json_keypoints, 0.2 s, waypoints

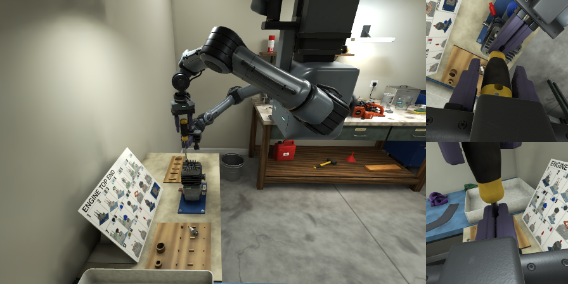R 490 -32 306, 18 98 0, 98 -18 0, 6. L 491 -31 390, 0 0 -100, -95 -32 0, 44. Base. Camera 354 832 772, 1 -89 -46, -100 -1 0
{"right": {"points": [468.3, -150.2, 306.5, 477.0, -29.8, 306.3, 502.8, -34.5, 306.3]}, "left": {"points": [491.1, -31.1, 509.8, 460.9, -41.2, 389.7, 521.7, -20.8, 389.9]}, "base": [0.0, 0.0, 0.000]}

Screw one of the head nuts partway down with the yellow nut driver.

{"right": {"points": [468.1, -150.2, 306.7, 477.8, -30.0, 306.5, 501.4, -34.3, 306.4]}, "left": {"points": [491.1, -30.8, 509.6, 469.2, -53.9, 389.5, 513.2, -7.3, 389.6]}, "base": [0.2, 0.0, 0.000]}
